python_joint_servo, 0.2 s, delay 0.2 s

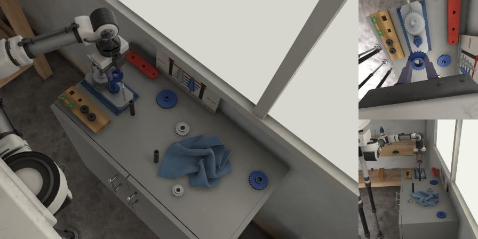R joints -86 91 81 113 -95 -98 61, 633 218 188, 0 -1 -100, 100 1 0, 31. Torso joints 665. Base. Camera 292 -294 1081, 37 25 -90, 67 -73 7
arm.servo_j([-1.497, 1.587, 1.406, 1.979, -1.657, -1.708, 1.066])
arm.gripper.move(0.031)
torso.move(0.665)
base.move(0.000, 0.000, 0.000)

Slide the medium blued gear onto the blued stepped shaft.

arm.servo_j([-1.515, 1.574, 1.436, 1.921, -1.621, -1.688, 1.147])
arm.gripper.move(0.000)
torso.move(0.659)
